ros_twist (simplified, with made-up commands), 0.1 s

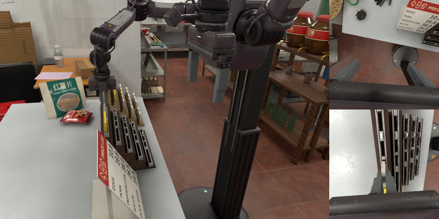R 572 -98 267, 0 0 -100, -99 11 0, 7. L 406 454 546, 0 0 -100, 0 -100 0, 110. Base. Camera 664 895 743, -31 -83 -46, -94 34 3

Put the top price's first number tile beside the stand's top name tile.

right_twist: {linear: {x: 0.002, y: -0.004, z: -0.019}, angular: {x: 0.00, y: 0.00, z: 0.00}}
right_gripper: {position: 0.000}
left_twist: {linear: {x: 0.000, y: 0.000, z: 0.000}, angular: {x: 0.00, y: 0.00, z: 0.00}}
left_gripper: {position: 0.110}
cmd_vel: {linear: {x: 0.000, y: 0.000}, angular: {z: 0.00}}
